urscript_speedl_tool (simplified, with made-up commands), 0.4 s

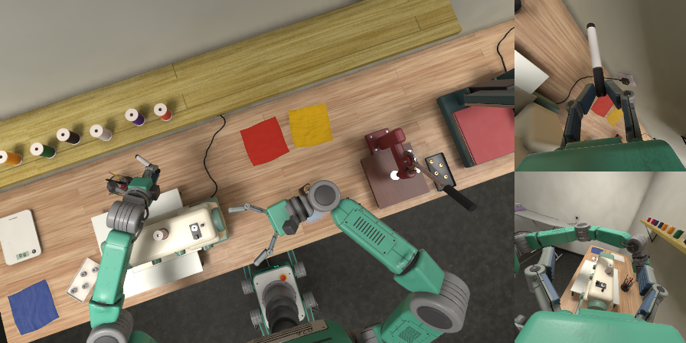R -44 710 -84, -89 8 -44, -45 -5 89, 116. L -336 924 95, 3 79 62, 6 -62 78, 17. Base. Camera 1241, -1 99 10, 100 1 0

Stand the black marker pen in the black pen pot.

right: speedl(in_tool([0.000, 0.000, 0.000, 0.00, 0.00, 0.00]), a=5)
right: rq_move(0)
left: speedl(in_tool([0.000, 0.000, 0.000, 0.00, 0.00, 0.00]), a=5)
left: rq_move(255)
set_base([0.003, 0.238, 0.000])
